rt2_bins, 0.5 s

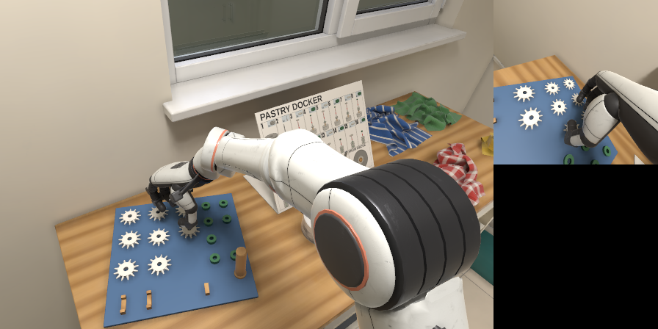R 732 168 75, -6 9 -99, 84 54 0, 32, tips 22 29 159, 22 103 161, 9 62 105, -14 57 94, -30 56 84. Base. Camera 165 193 725, 71 -28 -65, -33 -94 4

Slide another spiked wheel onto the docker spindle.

0 112 157 104 127 127 139 196 128 128 128 128 128 128 128 128 128 128 128 128 128 128 128 128 128 128
